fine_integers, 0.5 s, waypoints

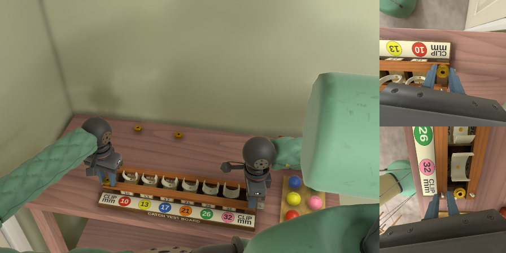R 556 4 68, 0 0 -100, 100 -5 0, 19. L 672 445 66, 0 0 -100, 43 90 0, 29. Base. Camera -148 223 1022, 74 -4 -67, -6 -100 -1
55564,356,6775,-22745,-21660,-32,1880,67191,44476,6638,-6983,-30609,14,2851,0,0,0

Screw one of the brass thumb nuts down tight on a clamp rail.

55594,362,6725,-30856,-6130,-48,1880,67159,44537,6642,-22244,-22182,50,1884,3,-1,2
